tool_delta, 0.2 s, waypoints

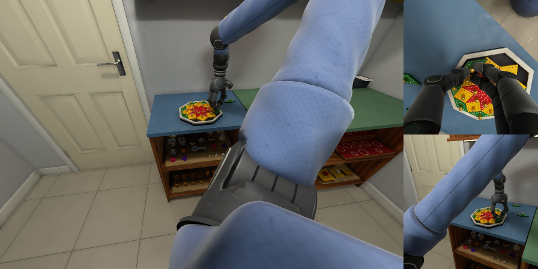R 90 427 789, -1 100 0, -74 -1 -67, 2, tips 0 -13 177, 15 13 179, -15 9 177. Base. Head -64 39. Camera 1271, 0 63 77, 100 0 0

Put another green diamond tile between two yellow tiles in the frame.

R500499506500500500498t500503499i500495498m500500500 B500500500
